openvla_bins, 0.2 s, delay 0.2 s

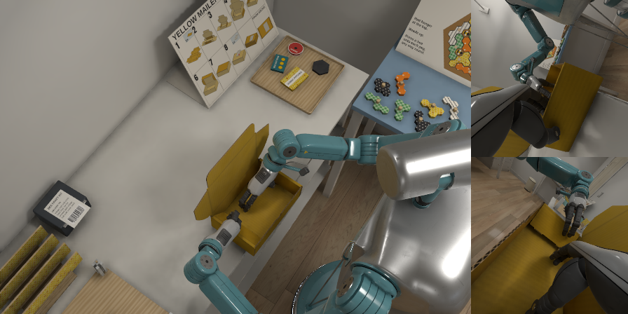R 73 124 1688, -3 47 88, -75 57 -33, 96, tips 15 -12 123, 21 106 124, 5 102 126. L -28 206 1601, -10 -9 99, -69 72 0, 26, tips 13 -29 122, 21 -69 124, 4 -71 123. Base. Camera 2365, 1 -47 -88

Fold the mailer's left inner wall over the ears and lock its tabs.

128 128 128 128 128 128 255 128 128 128 128 128 128 128 129 128 126 133 136 114 107 125 2 128 125 127 128 131 127 128 130 127 128 128 128
